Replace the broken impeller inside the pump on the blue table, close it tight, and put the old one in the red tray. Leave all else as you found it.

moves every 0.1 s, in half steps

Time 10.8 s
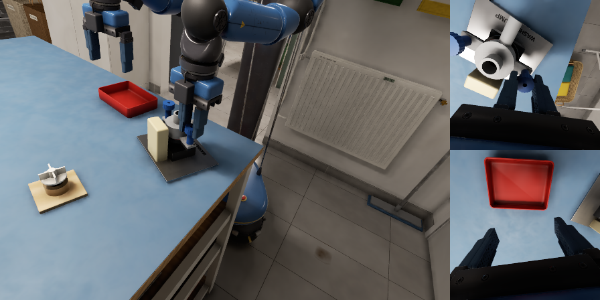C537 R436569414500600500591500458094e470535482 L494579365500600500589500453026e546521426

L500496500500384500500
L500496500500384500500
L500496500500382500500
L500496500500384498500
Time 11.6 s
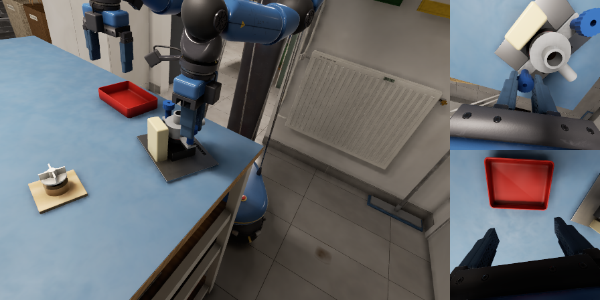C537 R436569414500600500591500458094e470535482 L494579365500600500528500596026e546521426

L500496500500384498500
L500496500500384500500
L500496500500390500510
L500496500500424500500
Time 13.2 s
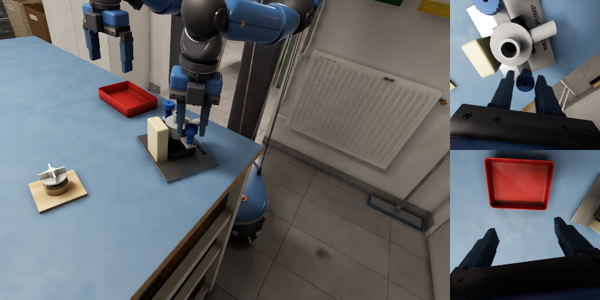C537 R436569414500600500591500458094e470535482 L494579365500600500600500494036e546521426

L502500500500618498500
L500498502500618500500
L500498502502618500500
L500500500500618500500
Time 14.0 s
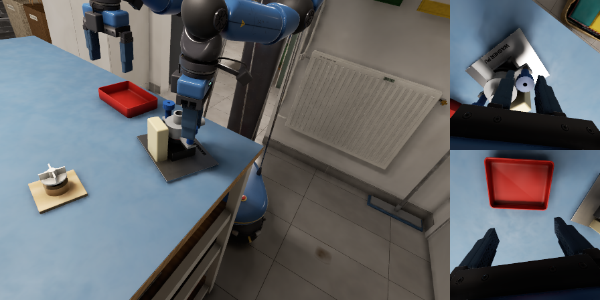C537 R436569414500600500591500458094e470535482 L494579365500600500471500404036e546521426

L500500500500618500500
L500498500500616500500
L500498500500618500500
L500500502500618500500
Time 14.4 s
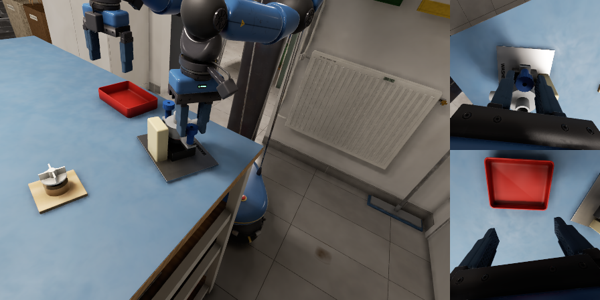C537 R436569414500600500591500458094e470535482 L494579365500600500407500462036e546521425

L500500502500618500482
L500500500500618500500
L500498500500610500500
L502498500500568500500
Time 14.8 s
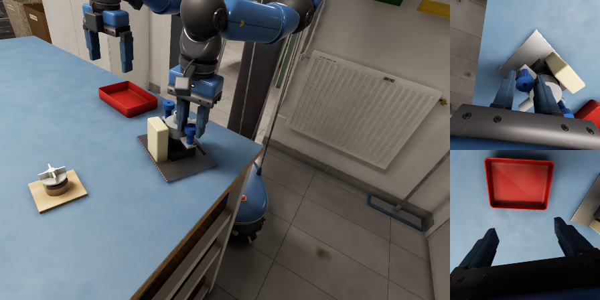C537 R436569414500600500591500458094e470535482 L494579365500600500409500542027e546521426

L502500500500524500500
hold
hold
hold
L500500500500500500490
hold
hold
hold
hold
L500502500
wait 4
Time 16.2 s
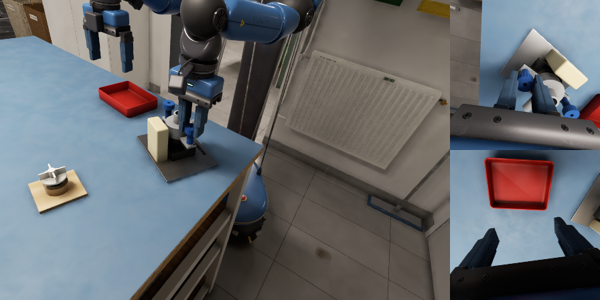C537 R436569414500600500591500458094e470535482 L494579365500600500411500546026e546521425

L500502500500450500500
L500502500500402500500
L500502500500384500500
L500502500500382500500
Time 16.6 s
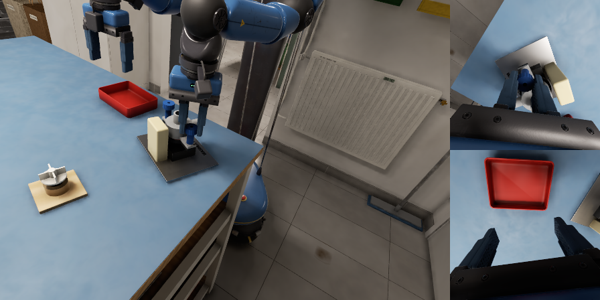C537 R436569414500600500591500458094e470535482 L494579365500600500401500490026e546521425

L500502500498382500500
L500502500498382500500
L500502500500382500500
L500502500500382500500
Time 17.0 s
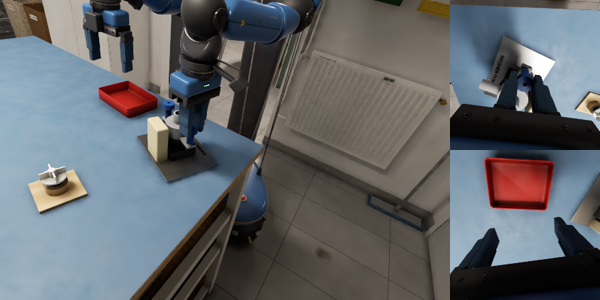C537 R436569414500600500591500458094e470535482 L494579365500600500445500417026e546521426

L500502500500382500500
L500502500500382500500
L500502500500382500500
L500502500500382500500
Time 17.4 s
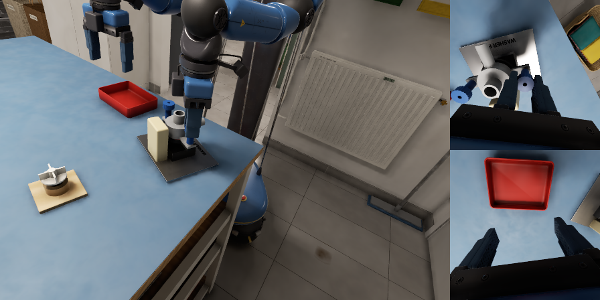C537 R436569414500600500591500458094e470535482 L494579365500600500529500404026e546521425

L500502500500382500500
L500502500500382500500
L500502500500382500500
L500502500500382500500
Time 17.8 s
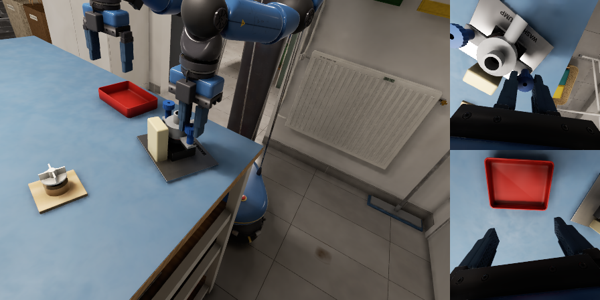C537 R436569414500600500591500458094e470535482 L494579365500600500593500462026e546521426

L500502500500382500500
L500502500500382500500
L500502500500380500500
L500502500500380500500
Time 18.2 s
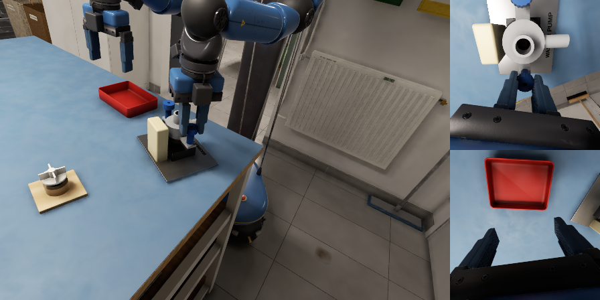C537 R436569414500600500591500458094e470535482 L494579365500600500588500548026e546521426

L500502500500382500500
L500502500500382500500
L500502500500382500500
L500502500500382500500
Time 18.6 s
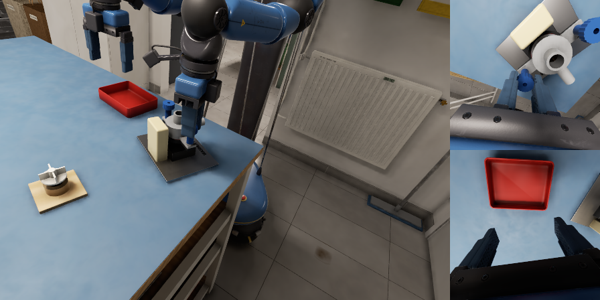C537 R436569414500600500591500458094e470535482 L494579365500600500518500598026e546521426

L500502500500382500500
L500502500500388500510
L500502500500424500500
hold
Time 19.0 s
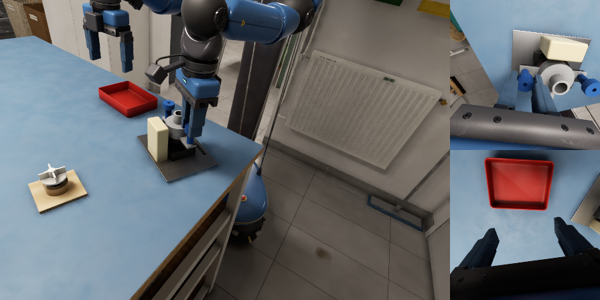C537 R436569414500600500591500458094e470535482 L494579365500600500446500584029e546521426

L500502500500534500500
L500500500500590500500
L500498502500614500500
L500498502500618500500
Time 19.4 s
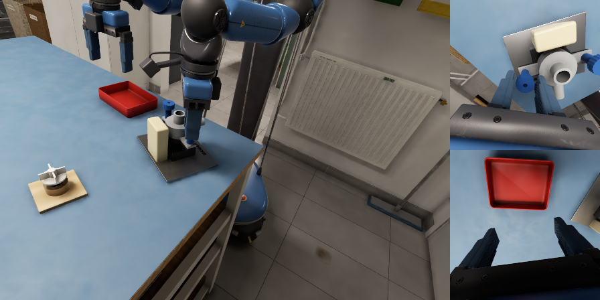C537 R436569414500600500591500458094e470535482 L494579365500600500495500600036e546521426

L500500500500618500500
L500500500500618500500
L502498500500618500500
L502500500500618500500
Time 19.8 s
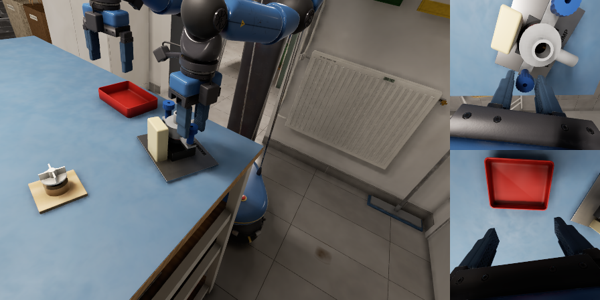C537 R436569414500600500591500458094e470535482 L494579365500600500575500566036e546521426

L500500500500618500500
L500500502500618500500
L500498502500618500500
L500498500500618500500
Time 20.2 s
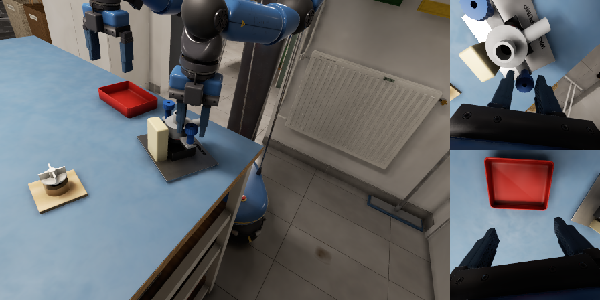C537 R436569414500600500591500458094e470535482 L494579365500600500598500482036e546522426

L500498500500618500500
L500500500500616500500
L500500500500618500500
L500500500500618500500
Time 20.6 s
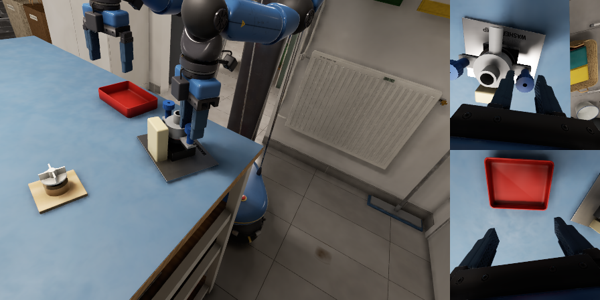C537 R436569414500600500591500458094e470535482 L494579365500600500548500412036e546521426

L500500500500618500500
L500500502500618500500
L500498502500618500500
L500498500500618500500
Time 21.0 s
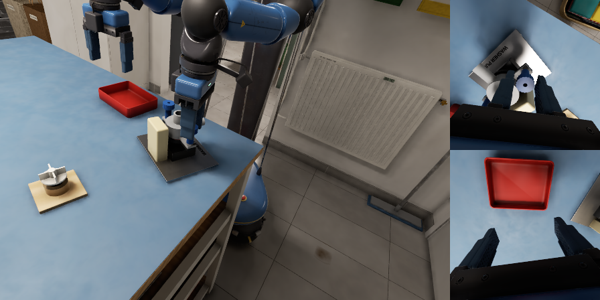C537 R436569414500600500591500458094e470535482 L494579365500600500461500408036e546521426

L500500500500618500500
L500500500500618500500
L500500500500618500500
L500498500500618500482
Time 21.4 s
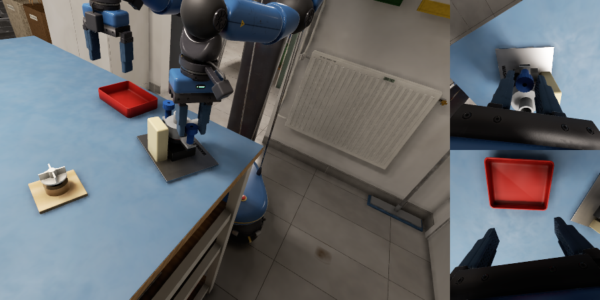C537 R436569414500600500591500458094e470535482 L494579365500600500404500473036e546521425

L502500502500618500500
L500500502500610500500
L500500500500568500500
L500498500
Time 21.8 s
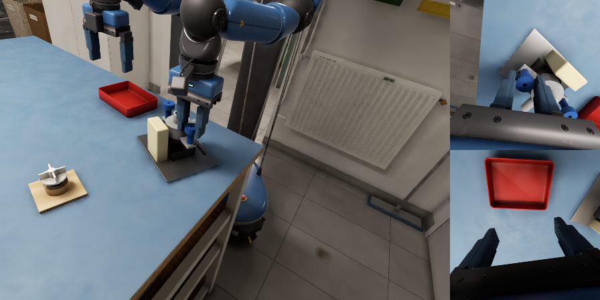C537 R436569414500600500591500458094e470535482 L494579365501600500411501545027e546521426

hold
L500498500500500500500
hold
hold
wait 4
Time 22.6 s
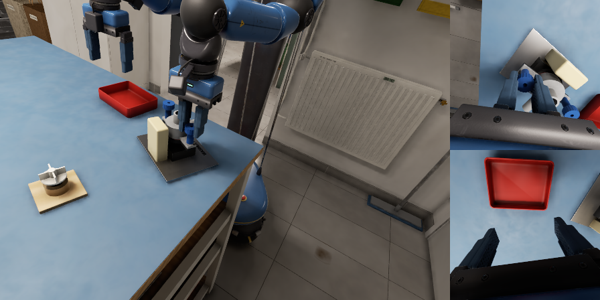C537 R436569414500600500591500458094e470535482 L494579365501600500411500546026e546521426

L500496500500452500500
L500496500498402500500
L500496500498384500500
L500496500498384500500
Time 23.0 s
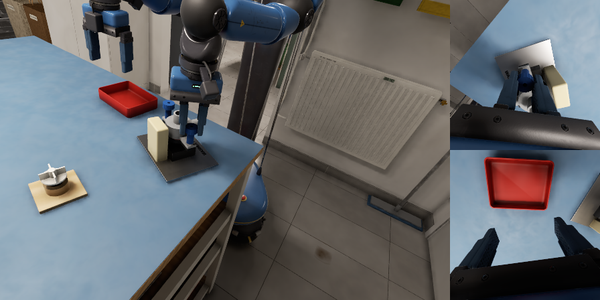C537 R436569414500600500591500458094e470535482 L494579365500600500402500478026e546521426

L500496500498384500500
L500496500500384500500
L500496500500384500500
L500496500498382500500
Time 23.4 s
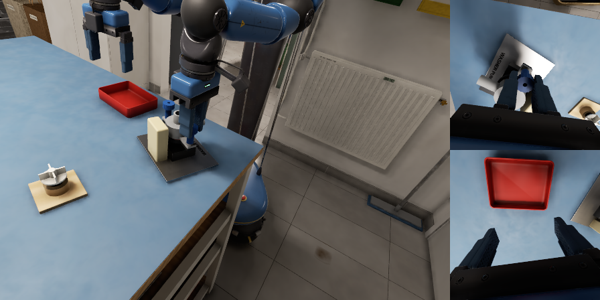C537 R436569414500600500591500458094e470535482 L494579365500600500455500411026e546521426

L500496500498382500500
L500496500500384500500
L500496502500384500500
L500496502500384498500
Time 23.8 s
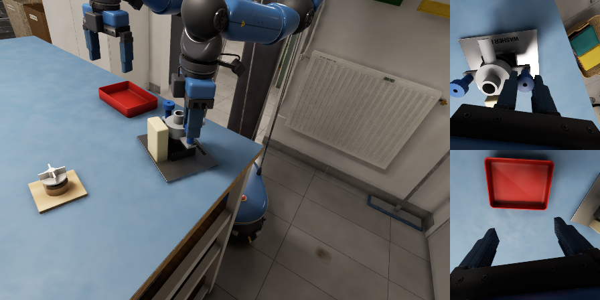C537 R436569414500600500591500458094e470535482 L494579365500600500541500409026e546521426

L500496502500384498500
R500498502 L502496502500382500500
L502496502500382500500
L500496502500384498490
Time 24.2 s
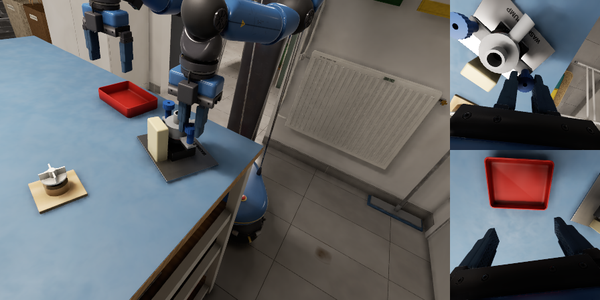C537 R436569414500600500591500458094e470535482 L494579365500600500597500474026e546521426

L500496502500384500500
L500496502500384500500
L500496502500384498500
L500496502500382498500
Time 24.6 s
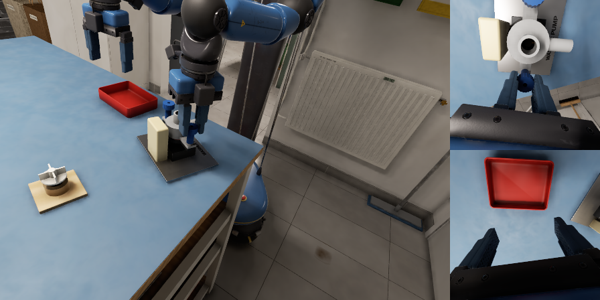C537 R436569414500600500591500458094e470535482 L494579365500600500582500558026e546521426

L500496502500382500500
L500496502500384500500
L500496502500384500500
L500496502500384500500
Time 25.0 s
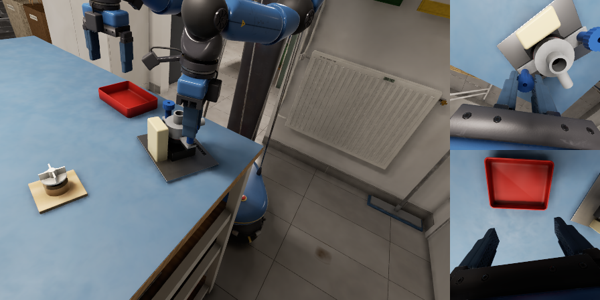C537 R436569414500600500591500458094e470535482 L494579365500600500507500600026e546522426

L500496502500382500500
L500496502500390500510
L500496502500424500500
hold
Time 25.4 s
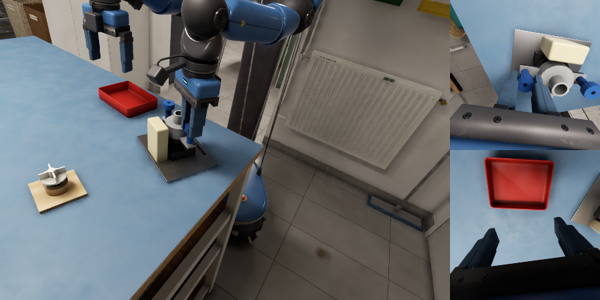C537 R436569414500600500591500458094e470535482 L494579365500600500443500582030e546522426

L500496500500534500500
L500500502500588500500
L502502502500610498500
L502500500500614498500
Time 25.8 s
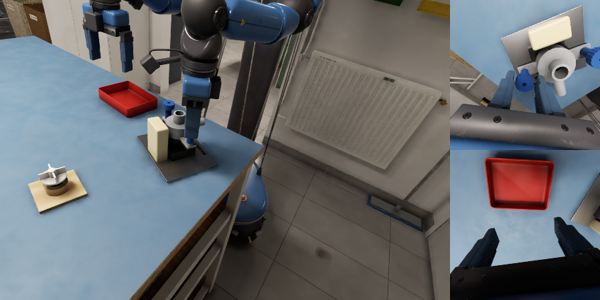C537 R436569414500600500591500458094e470535482 L494578365500600499504500600036e546522426

L500500500502614500500
L500500500502614500500
L500498500500614500500
L500498500500614500500
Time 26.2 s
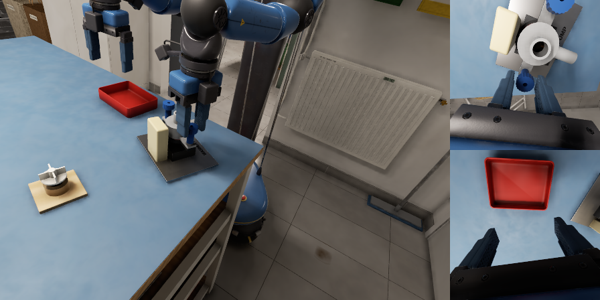C537 R436569414500600500591500458094e470535482 L494578365500600500579500562036e546521426

L500500502500614500500
L500500500500614500500
L500500500500614500500
L502498500500612500500
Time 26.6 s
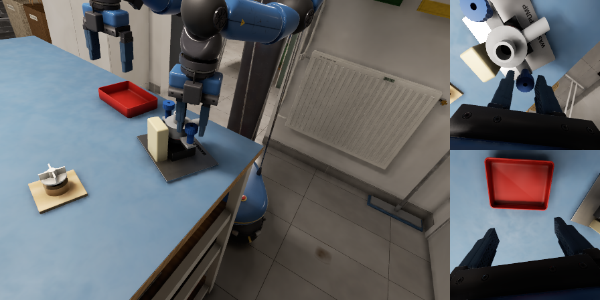C537 R436569414500600500591500458094e470535482 L494578365500600500598500480036e546521426

L502498502500612500500
L500500502500614500500
L500500500500614500500
L500500500500614498500
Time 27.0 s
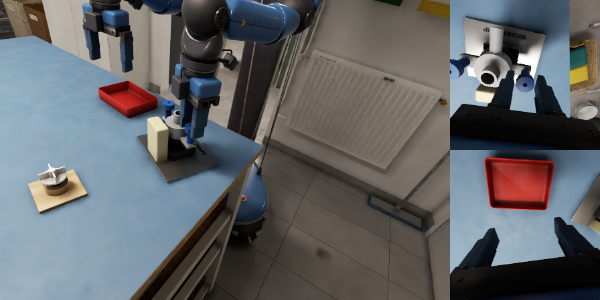C537 R436569414500600500591500458094e470535482 L494578365500600500549500413036e546522426

L500500500500614498500
L500498500500614500500
L500498500500612500500
L500500502500612500500
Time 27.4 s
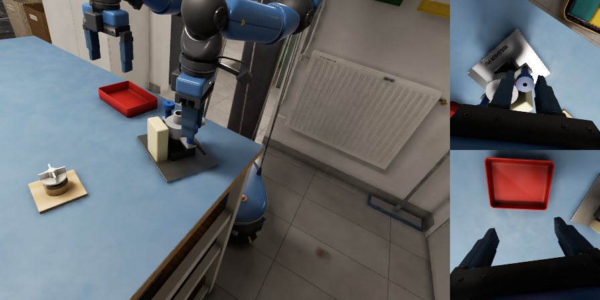C537 R436569414500600500591500458094e470535482 L494578365500600500466500406036e546522426

L500500502500614500500
L500500500500614500500
L500498500500614500500
L500498500500614500482
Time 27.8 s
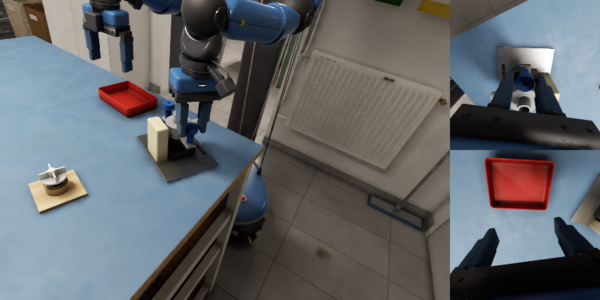C537 R436569414500600500591500458094e470535482 L494578365500600500406500466036e546522426

L500500500500614500500
L500500500500606500500
L500498500500566500500
hold
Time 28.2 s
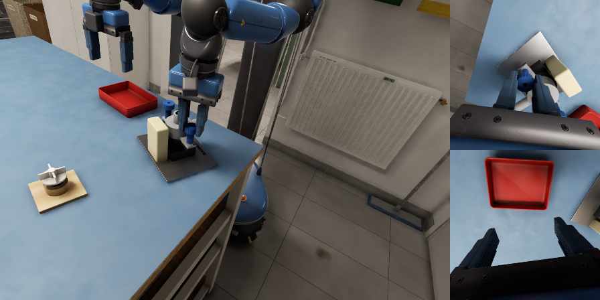C537 R436569414500600500591500458094e470535482 L494578365500600500403500526027e546521426

hold
L500500502500500500500
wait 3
L500500500500452500500
L500498500500404500500
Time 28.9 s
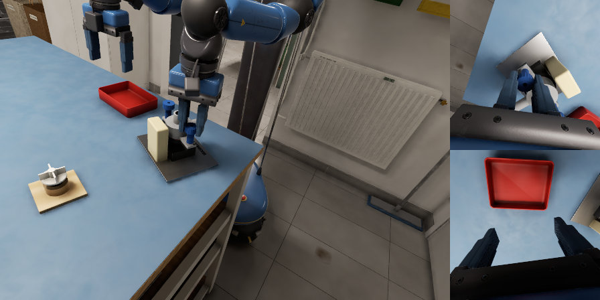C537 R436569414500600500591500458094e470535482 L494578365500600500401500512027e546521426

L500498500500388500500
L500498502500386500500
L500498502500386500500
L500498502500386500500
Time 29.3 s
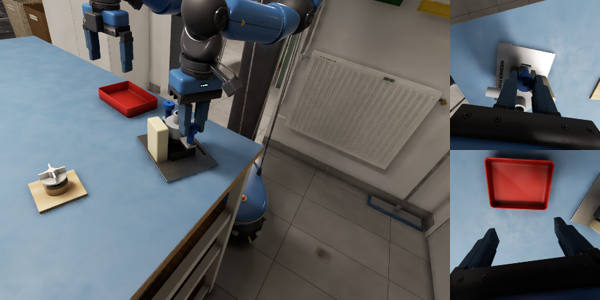C537 R436569414500600500591500458094e470535482 L494578365500600500426500433027e546522426

L500498502500386500500
L500498502500386500500
L500498502500386500500
L500498502500388500500
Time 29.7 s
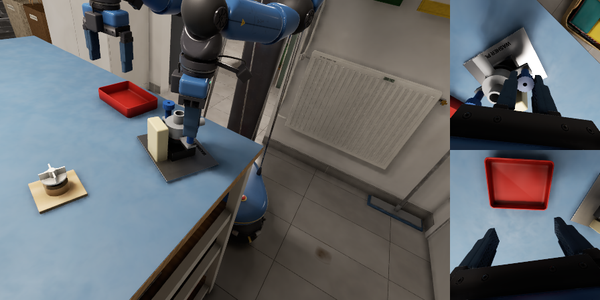C537 R436569414500600500591500458094e470535482 L494578365500600500503500400027e546522426

L500498502500388500500
L500498502500386500500
L500496502500386500500
L500496502500386500500
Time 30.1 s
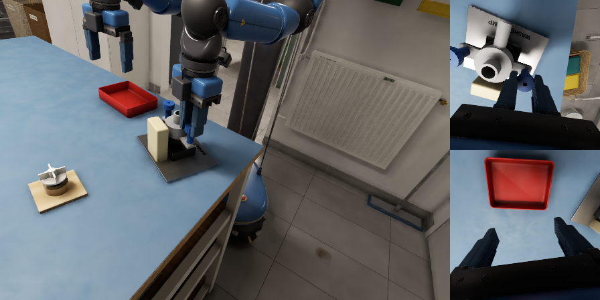C537 R436569414500600500591500458094e470535482 L494578365500600500578500437027e546522426

L500496502500386500500
L500496502500386500500
L500496502500386500500
L500496502500386500500
